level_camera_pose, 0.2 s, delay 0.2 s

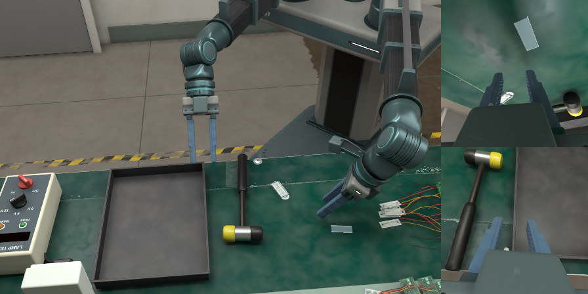R -68 713 742, 2 72 -69, -100 -1 -3, 34. L 194 753 626, -41 89 20, -42 1 -91, 32. Camera 789, -3 68 74, 100 4 0
R483678436502572431400499497034 L549688406459589520458501409032

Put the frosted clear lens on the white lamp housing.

R483678435502572431400499497034 L556691400464593509481502402032
